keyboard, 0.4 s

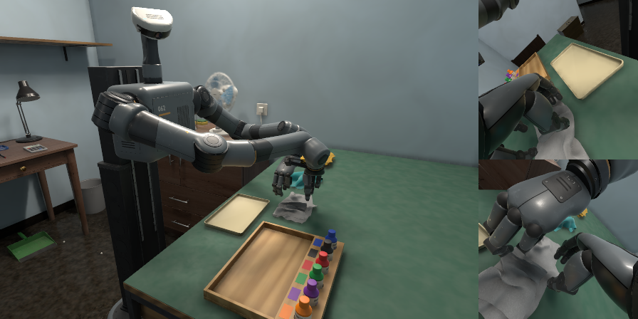R 261 468 958, 0 100 -1, 30 1 95, 42, tips 17 18 124, 26 76 125, 6 76 124, -13 40 66. L 167 469 998, 0 100 0, 54 0 84, 40, tips 17 -19 124, 26 -75 125, 6 -76 125, -13 -40 66. Base. Camera 536, 0 33 95, 100 0 0

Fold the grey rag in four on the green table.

R> r1 z2 L> r2 z4
